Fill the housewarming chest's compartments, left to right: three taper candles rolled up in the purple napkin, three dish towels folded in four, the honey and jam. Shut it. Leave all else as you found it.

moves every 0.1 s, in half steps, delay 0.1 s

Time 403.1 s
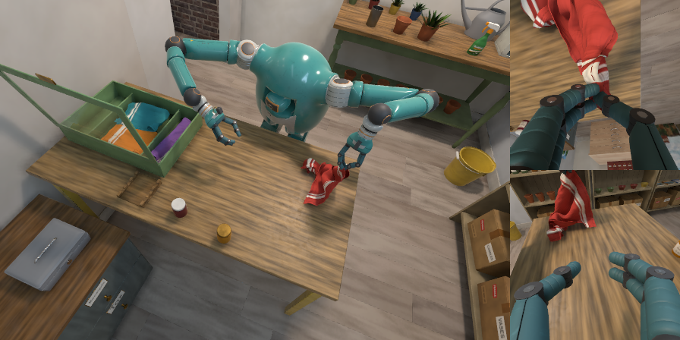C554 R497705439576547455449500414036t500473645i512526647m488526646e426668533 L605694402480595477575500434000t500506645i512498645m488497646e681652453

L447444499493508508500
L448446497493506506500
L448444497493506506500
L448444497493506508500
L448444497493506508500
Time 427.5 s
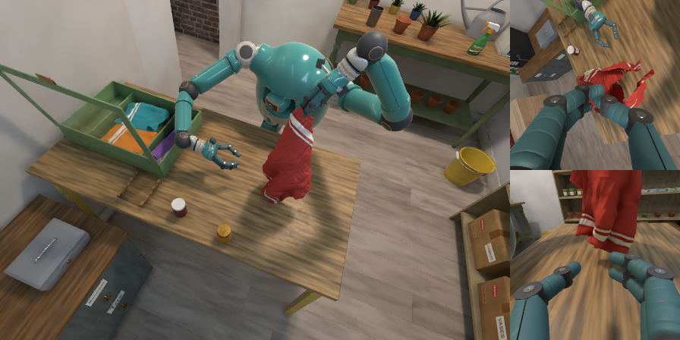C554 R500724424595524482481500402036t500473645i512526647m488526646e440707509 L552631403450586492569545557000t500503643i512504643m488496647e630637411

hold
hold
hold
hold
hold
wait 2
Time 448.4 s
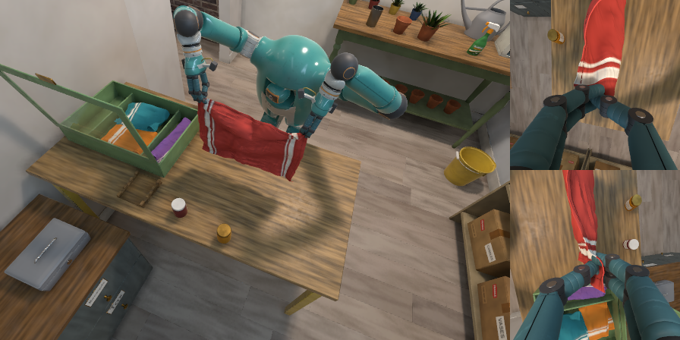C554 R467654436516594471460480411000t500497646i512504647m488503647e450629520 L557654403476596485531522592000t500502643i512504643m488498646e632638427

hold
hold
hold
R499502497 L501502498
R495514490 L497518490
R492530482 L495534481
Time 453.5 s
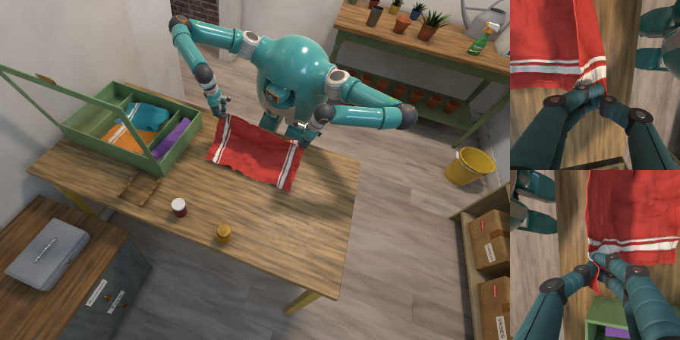C554 R483711479530595511470520407000t500497645i512504647m488503647e433647538 L574714445493597525537479590000t500502643i512504643m488498646e653654431

hold
R495506485502500501500 L495504485
R491512473 L490510470502500501500
R489516466504498501500 L488514463503500499500
R488516465 L490514464503500499500e486504491
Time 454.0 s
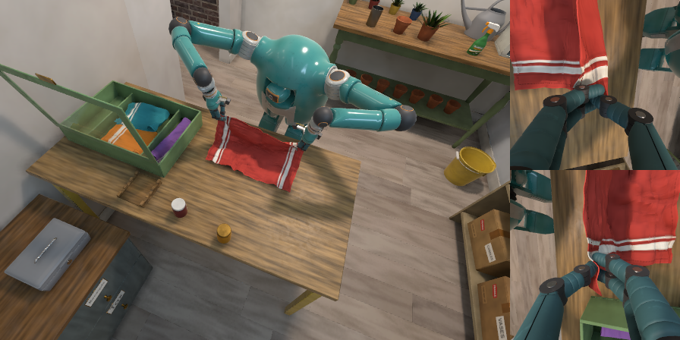C554 R481712475530595512470521407000t500497645i512504647m488503647e433648536 L573715441493596526538479590000t500502643i512504643m488498646e652655430

R488516465502500501500 L489512466503500499500
R489516468502500501500 L489512466
R489518468504500501500 L489514466503500499500
R489520468504500501500 L491518467
R490524470504498501500 L491520469501502498500
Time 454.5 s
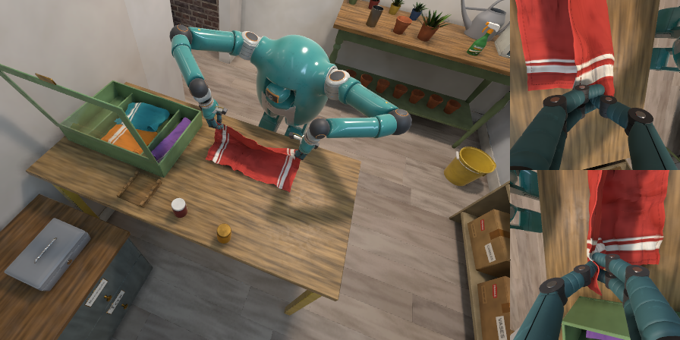C554 R478717466529595515470524408000t500497645i512504648m488503647e436651527 L570719432494596528537476590000t500502643i512504643m488498646e648658427

R493526474504498501500 L490522470501502498500
R493526474504500501500e514508469 L489524472503500499500
R491526473504500501500 L492524471503500499500
R492526471504500501500 L492524471501500498500
R493530474504500501500 L490524470501500498500
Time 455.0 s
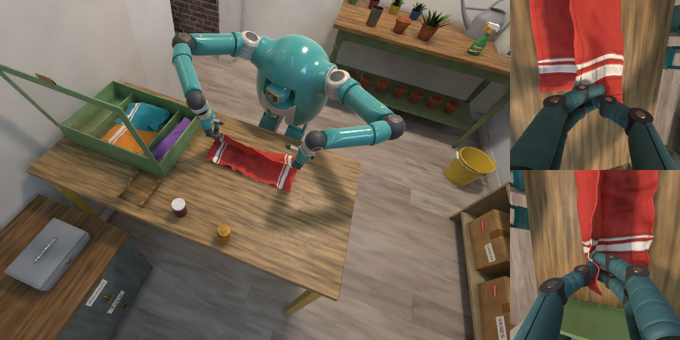C554 R476723459528594519471527408000t500497645i512504648m488503647e439655518 L567725424496595530538474589000t500502643i512504643m488498646e643661424

R493526474504498501500 L490524470503500499500
R490526475504498501500 L492524471503500497500
R492528476503500503500 L491526473
R492528476503500503500 L491526473501500498500
R493528478504498501500 L491526473501500498500
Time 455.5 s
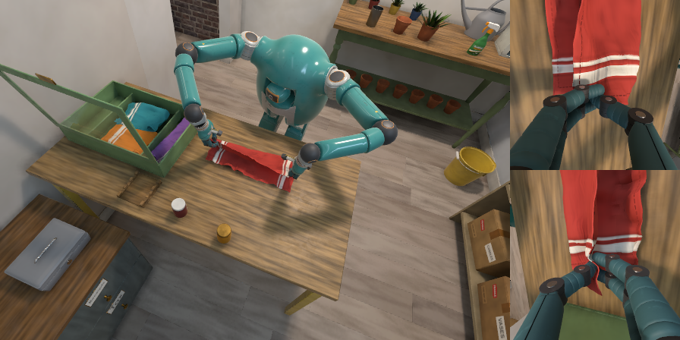C554 R473731452526594523471530409000t500497645i512504648m488503647e443660510 L565732417498595532537471588000t500502643i512503643m488498646e637666421

R493528480504500501500 L490526475501500496500
R493528480503500503500 L490528475
R495528481503500503500 L491528477503502499500
R496530483504500501500 L496530483503502499500
R494532487 L497534490503500499500
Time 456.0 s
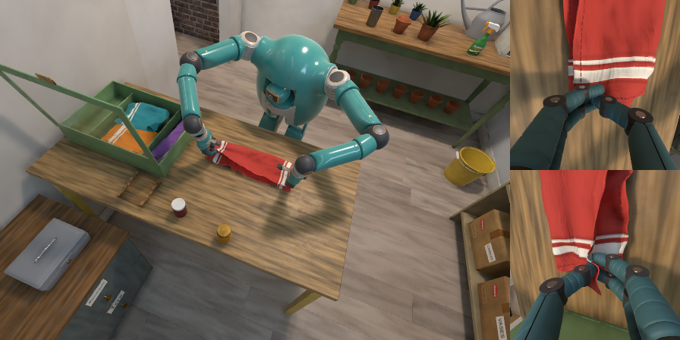C554 R471738447525593526471533410000t500497645i512504648m488503647e448666503 L563739410500594534537468587000t500502643i512503643m488498646e631671419

R494532489 L500536496503500499500
R495530490 L499534502e491510496
R500520494e508506490 L501522503
L499506502500500500500
hold
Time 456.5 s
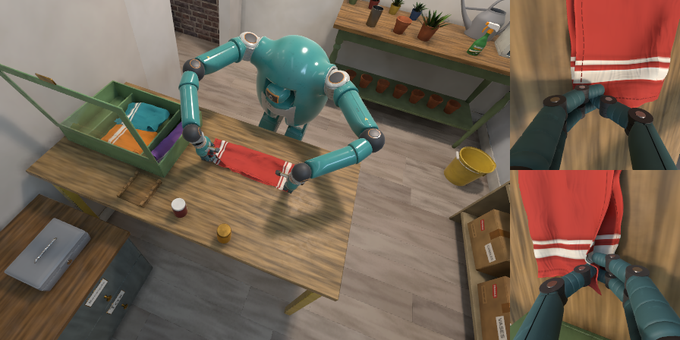C554 R470745444525593527471534411000t500497645i512504648m488503647e451671500 L562747410501593536537467587000t500502643i512503643m488498646e629674418

R499502502
hold
L500500500
Rt500517489i500485491m500485492 Lt500488493i500505497m500513493
R499500497t500503496i500497496m500498497 Lt500500498i500494501m500501497
Rt500487500i500511499m500512500 L501500498t500514502i500482503m500487500
R499500497t500482501i500516500m500518501 Lt500520503i500481503m500482500
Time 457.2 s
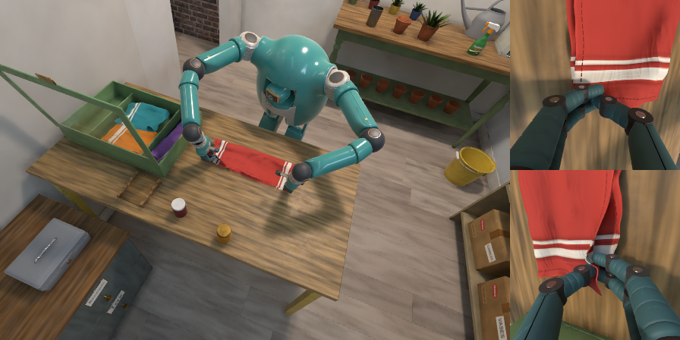C554 R470745444525593527471534411000t500497645i512504647m488503646e451671499 L563746410501593536537466587000t500502642i512502643m488497646e629674418

R499500497t500481501i500516500m500518500 L501498498t500522504i500479504m500481501
R500498496t500490501i500510500m500510500 Lt500512502i500488502m500489500
Rt500497500i500504500m500503500 L498498499t500503501i500494501m500496501
R500500496 L498498499m500500501
Ri500499500 Lt500499500m500501500
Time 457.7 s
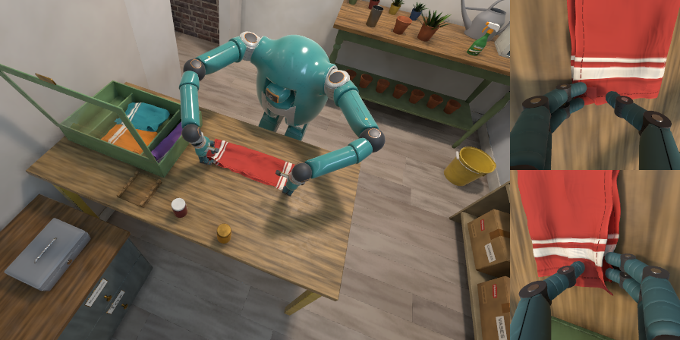C554 R470745443525593527471534411026t500478645i512521646m488521646e452671499 L563746409501593536537466587026t500523646i512481646m488478646e629674418

R499500497 L501498498
hold
R499500497
R499500497
L499500497
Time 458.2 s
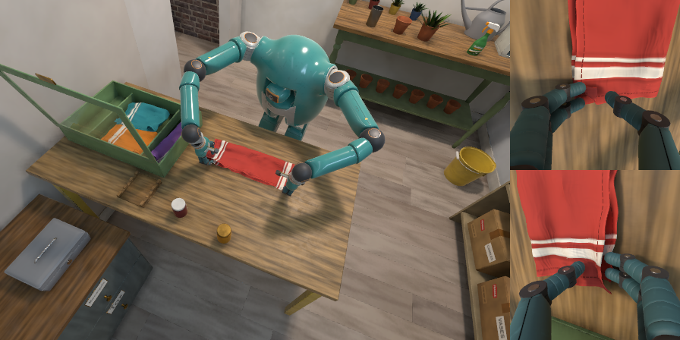C554 R470745443525593527471534411025t500478645i512520646m488521647e452671498 L563746409501593536537466587025t500522646i512480647m488479646e629674418

hold
L500500500
hold
R497494492 L501490496
R493484478 L502474490
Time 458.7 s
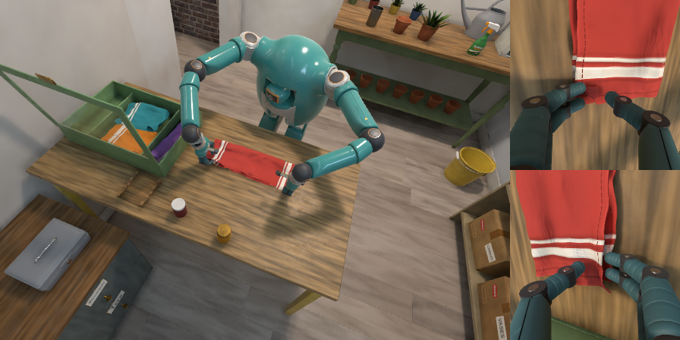C554 R470745442525593527471534411025t500478645i512520646m488521647e453671498 L563746409501593536537466586025t500522646i512480647m488479646e628674418

R494476472498498499500 L506462485
R499474474496494500500 L511460487497500501500
R503470480493492502500 L514460491495498502500
R508466486491490501500 L518460492494498504500
R510464491489488500500 L522460493494500504500
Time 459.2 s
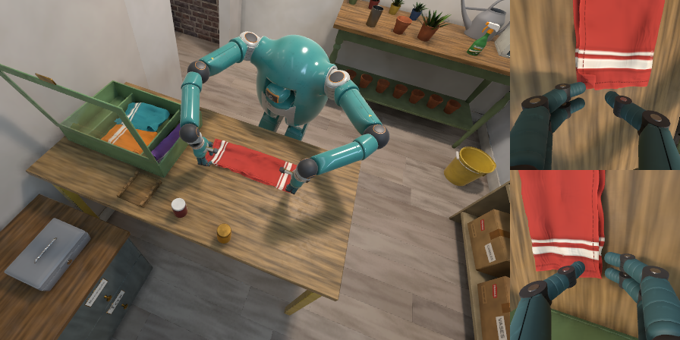C554 R469738436523594525475530408025t500478645i512520646m488521647e457670494 L565736406500594533537469588025t500522646i512480647m488479646e631670419

R512466490489488500500 L521460495492500503500
R514466491489488500500 L520460497492498503500
R517470494489486500500 L522462498492498503500
R524474499491482501500e498474506 L525464501492498505500
R533478502493476502500 L526466506491498507500
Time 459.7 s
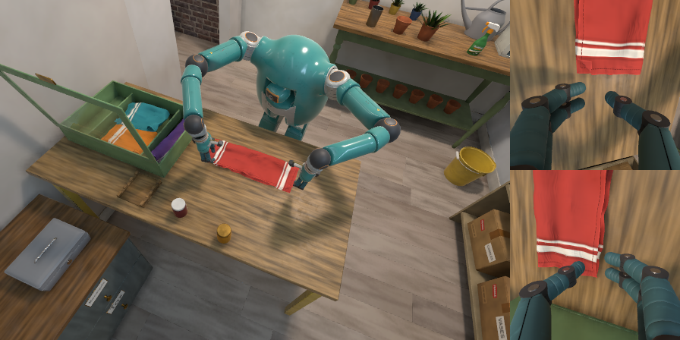C554 R473729434520596518486521403025t500478645i512520646m488521647e455664496 L571725404496596526537477590025t500522646i512480647m488479646e639664422

R539482504493474502500 L529468509489498506500
R542484508493472502500 L529470509489498506500
R541484509493472502500 L528470511489498506500
R542484508493474502500 L528470511489498506500
R542484508493474502500 L528468511489498506500
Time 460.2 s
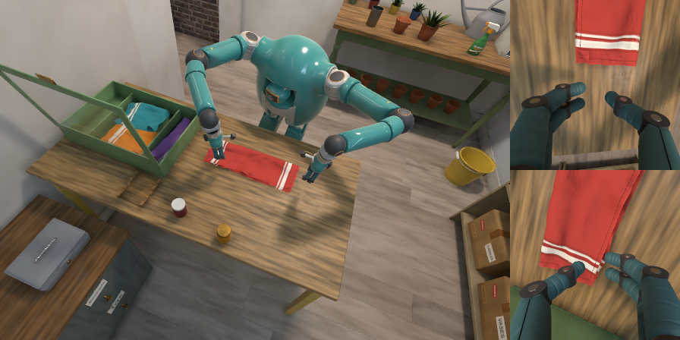C554 R483725435514598516510514402025t500478645i512520646m488521647e456659497 L578717407489598516536489592025t500522646i512480647m488479646e651658429

R544484508493472502500 L528468511489498506500
R542484508495472502500 L528470511489498506500
R542484508495472502500e513480494 L528470511489498506500
R544484508493472502500 L528470511489498506500
R544486508493472502500 L528468511489498506500
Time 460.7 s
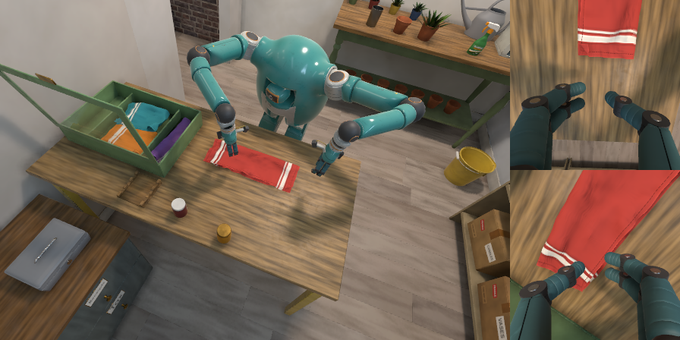C554 R495721437508599513535509407025t500478645i512520646m488521647e458655496 L585709409483598505535501594025t500522646i512480647m488479646e662652439

R542484508493474502500 L528468511489498506500
R542484508493474502500 L528470511488498508500
R542484508493472502500 L528470511489498506500
R542484508493472502500 L528470511489496506500
R532490506495478502500 L522476509492498505500
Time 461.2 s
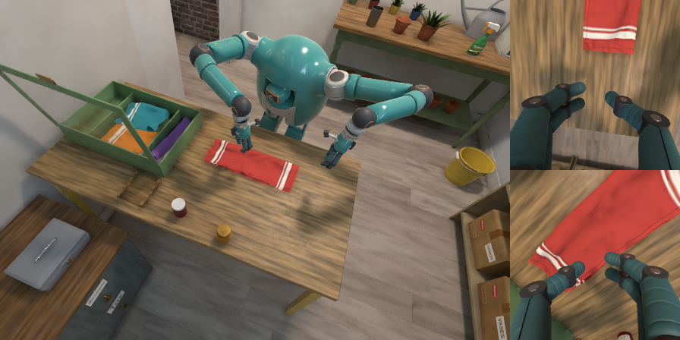C554 R506716439504600508558504418025t500478645i512520646m488521647e461651494 L593700412476597494532514594025t500522646i512480647m488479646e671647451

R516494504 L511488504495500502500
hold
hold
hold
hold
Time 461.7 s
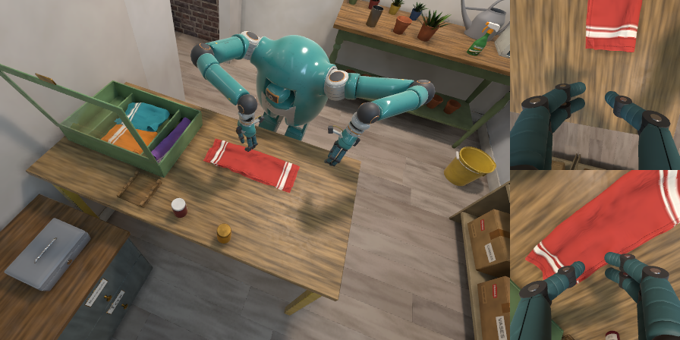C554 R509715439502600506563503423025t500478645i512520646m488521647e462650493 L595698412475596491532517593025t500522646i512480647m488479646e674645457

R509516499498488499500t500496500i500505500m500504500
R517532500496476500500t500487500i500513500m500513500
R519538501496470500500t500486500i500514500m500514500e508514490
R519536501496470500500t500490500e511512489
R519538501496470500500
